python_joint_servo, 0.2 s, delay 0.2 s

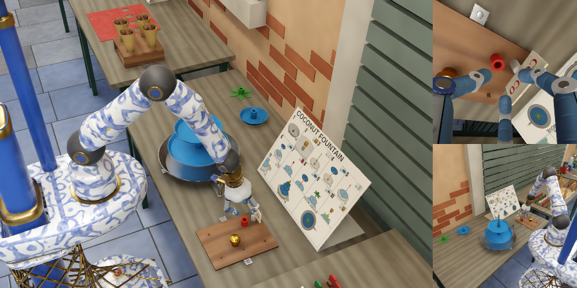R joints 30 38 2 114 22 16 -50, 495 -201 831, 26 0 -97, 97 1 26, 39, tips 0 -28 147, 24 14 147, -23 14 147. Torso joints 541. Base. Camera -18 -1133 2046, 30 69 -66, 91 -41 0
arm.servo_j([0.525, 0.667, 0.034, 1.985, 0.378, 0.278, -0.864])
arm.gripper.move(0.039)
arm.move_thumb(0.000, -0.028, 0.147)
arm.move_index(0.024, 0.014, 0.147)
arm.move_middle(-0.023, 0.014, 0.147)
torso.move(0.541)
base.move(0.000, 0.000, 0.000)

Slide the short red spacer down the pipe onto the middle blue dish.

arm.servo_j([0.530, 0.691, 0.041, 1.982, 0.379, 0.256, -0.869])
arm.gripper.move(0.031)
arm.move_thumb(0.000, -0.024, 0.146)
arm.move_index(0.019, 0.011, 0.145)
arm.move_middle(-0.019, 0.011, 0.145)
